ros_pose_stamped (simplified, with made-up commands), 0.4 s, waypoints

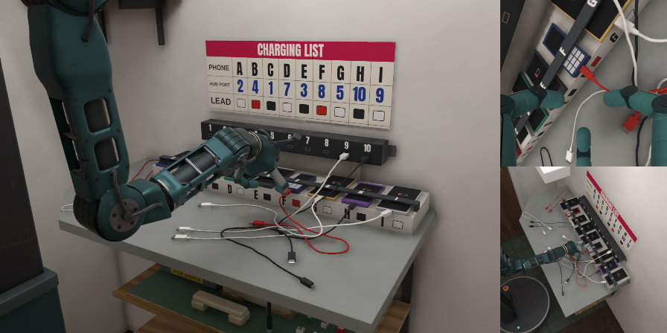R 553 -8 95, 61 12 -79, -78 -12 -62, 52, tips 0 -34 141, 30 17 142, -30 17 142. Base. Camera -311 -579 491, 76 56 -33, 58 -81 -3
pose: {position: {x: 0.5527, y: -0.0083, z: 0.0953}, orientation: {x: -0.721, y: 0.612, z: -0.204, w: 0.254}}
gripper: {position: 0.0525}
thumb: {thumb_x: 0.0000, thumb_y: -0.0338, thumb_z: 0.1409}
index: {index_x: 0.0301, index_y: 0.0174, index_z: 0.1425}
middle: {middle_x: -0.0303, middle_y: 0.0175, middle_z: 0.1422}
base: {forward: 0.0000, left: 0.0000, turn_left: 0.000}

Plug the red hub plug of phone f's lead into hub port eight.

pose: {position: {x: 0.5080, y: 0.0114, z: 0.0722}, orientation: {x: -0.792, y: 0.567, z: -0.102, w: 0.203}}
gripper: {position: 0.0736}
thumb: {thumb_x: 0.0000, thumb_y: -0.0443, thumb_z: 0.1522}
index: {index_x: 0.0390, index_y: 0.0224, index_z: 0.1526}
middle: {middle_x: -0.0391, middle_y: 0.0225, middle_z: 0.1523}
